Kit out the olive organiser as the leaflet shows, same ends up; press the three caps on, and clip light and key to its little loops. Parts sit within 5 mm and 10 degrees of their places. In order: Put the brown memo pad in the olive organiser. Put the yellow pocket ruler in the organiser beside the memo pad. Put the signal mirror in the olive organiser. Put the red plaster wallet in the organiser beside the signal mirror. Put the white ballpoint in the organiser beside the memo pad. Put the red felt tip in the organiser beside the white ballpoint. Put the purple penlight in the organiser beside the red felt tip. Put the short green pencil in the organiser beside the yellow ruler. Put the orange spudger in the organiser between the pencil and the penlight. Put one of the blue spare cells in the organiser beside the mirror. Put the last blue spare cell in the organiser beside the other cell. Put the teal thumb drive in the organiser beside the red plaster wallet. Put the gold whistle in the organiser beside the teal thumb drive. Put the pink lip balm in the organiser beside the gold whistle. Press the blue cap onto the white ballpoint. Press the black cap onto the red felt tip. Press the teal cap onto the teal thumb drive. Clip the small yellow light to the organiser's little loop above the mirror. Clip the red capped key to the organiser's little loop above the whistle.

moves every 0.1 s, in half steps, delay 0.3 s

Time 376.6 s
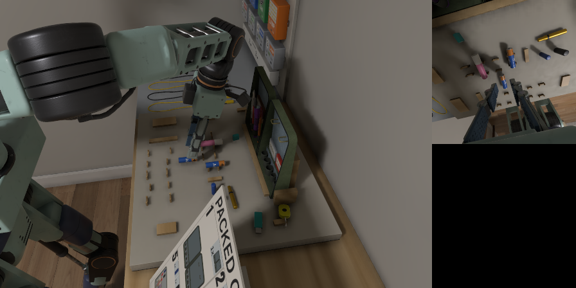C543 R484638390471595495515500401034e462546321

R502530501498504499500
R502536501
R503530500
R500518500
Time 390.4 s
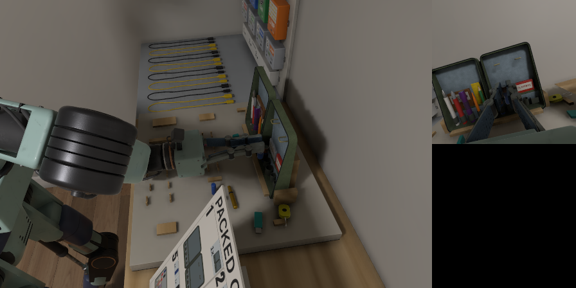C543 R521628379599496512512501401013e464567313

R507502500
R513504502
R515504503
R515504503
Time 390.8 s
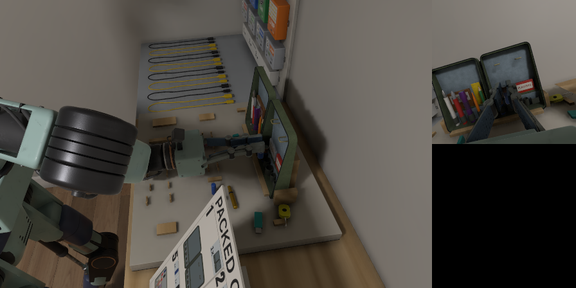C543 R521628380599495512512501401013e464568313

R515504503
R513504502
R509504501
R504504501
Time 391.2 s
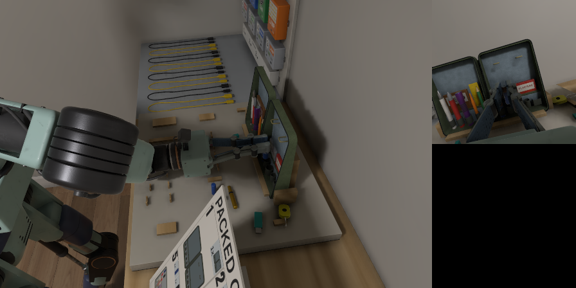C543 R525629380599495512512501401013e464568313

R500506500
R500508500
R500508500
R500510500
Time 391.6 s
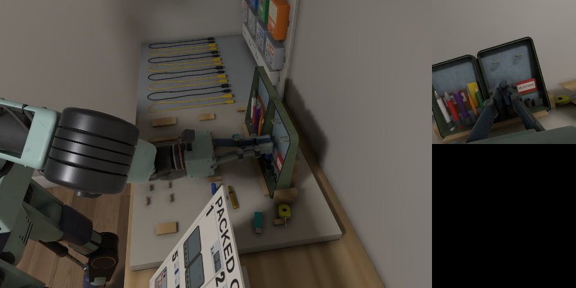C543 R526630380599496512512501401013e465569314

R500512500500500503500
R500512500499500504500
R502506501499500504500
hold
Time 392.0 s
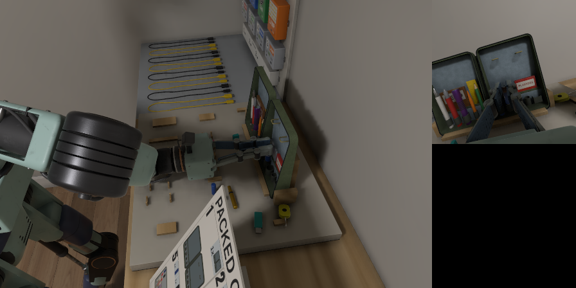C543 R526633380599496512512501401013e465571314

R500500500
hold
hold
hold
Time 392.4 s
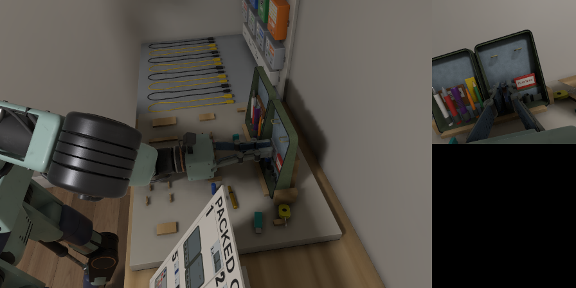C543 R526634380599498512512501401013e465570314

hold
R500506500499500504500
R500510500498500506500
R500508500499500504500
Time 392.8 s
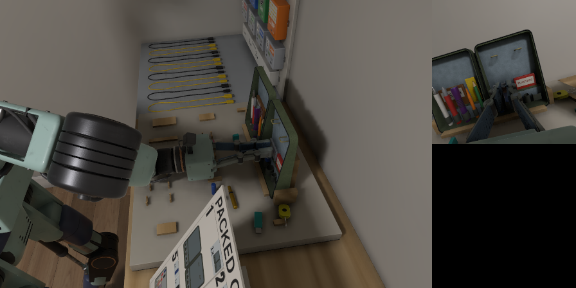C543 R526634380599498512512501401013e465570314

R500504500500500503510
R500500500500500500506
R500500500500500500500
hold
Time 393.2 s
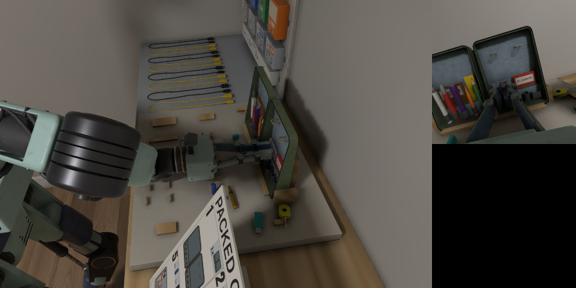C543 R526635380599501512512501401013e465570314

hold
hold
hold
hold
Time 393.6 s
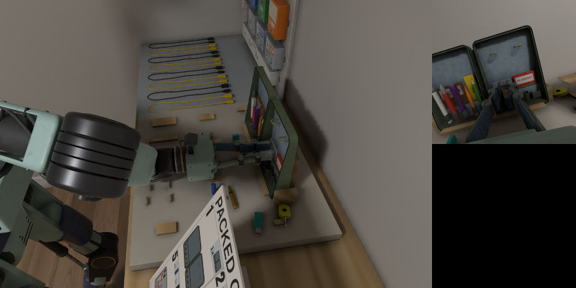C543 R526635380599501512512501401019e465570314

hold
hold
R480498498e500498503
R463498494500500503500e499496502
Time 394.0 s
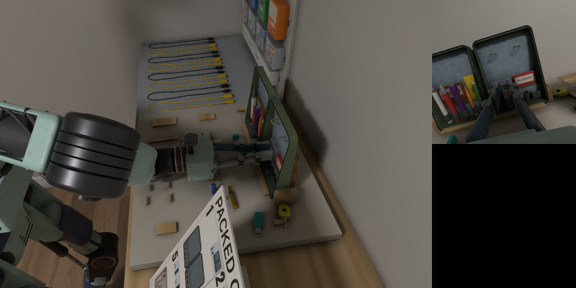C543 R526635380599501512512501401019e465570314

R464500489504502512500
R474504482507504525500
R486506475509504540500
R495504469508504552500
